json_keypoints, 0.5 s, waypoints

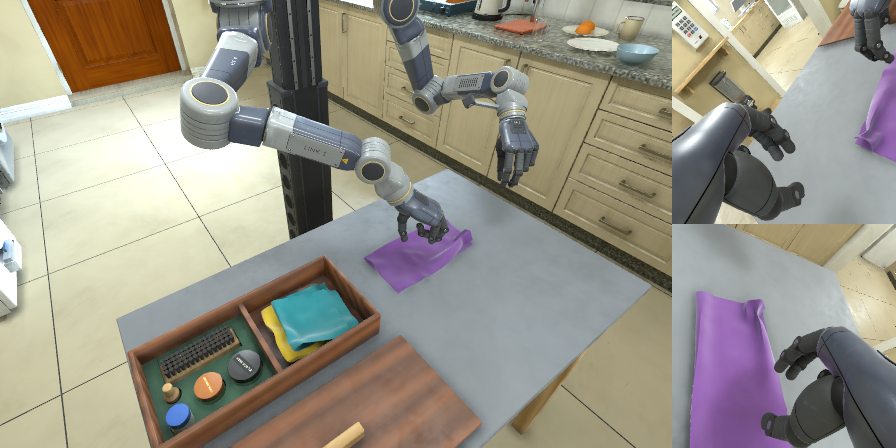R 515 -41 81, -2 -1 -100, 54 84 -2, 44, tips 15 17 125, 24 76 125, 7 76 125, -10 40 66, -21 39 59. L 520 221 140, 21 -15 -97, -79 56 -26, 31, tips 15 -24 124, 24 -70 125, 6 -70 125, -10 -40 66, -21 -39 59. Base. Camera 954 -519 654, -65 39 -65, 53 85 -3
{"right": {"points": [516.6, -39.9, 200.8, 497.4, -68.0, 81.4, 531.7, -14.2, 80.2], "thumb": [14.7, 17.5, 124.7], "index": [24.1, 76.2, 125.5], "middle": [6.6, 76.5, 125.3], "ring": [-9.8, 40.1, 65.8], "little": [-21.0, 39.4, 59.2]}, "left": {"points": [494.6, 238.3, 255.7, 499.8, 234.6, 133.2, 539.8, 206.5, 146.2], "thumb": [15.0, -24.1, 124.3], "index": [24.0, -69.8, 125.4], "middle": [6.2, -69.8, 124.9], "ring": [-9.9, -40.5, 65.8], "little": [-21.4, -39.0, 59.4]}, "base": [0.0, 0.0, 0.000]}

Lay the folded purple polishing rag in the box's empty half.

{"right": {"points": [509.5, -20.7, 187.1, 501.4, -51.0, 66.9, 517.1, 11.2, 67.3], "thumb": [14.9, 17.5, 124.7], "ring": [-9.9, 40.2, 65.8], "little": [-21.5, 39.5, 58.7]}, "left": {"points": [493.7, 243.3, 257.9, 499.6, 238.5, 135.5, 539.2, 210.2, 149.0], "thumb": [14.5, -23.9, 124.5], "index": [23.9, -69.6, 125.4], "ring": [-9.9, -40.7, 65.5], "little": [-21.6, -39.2, 58.9]}, "base": [0.1, 0.2, 0.000]}
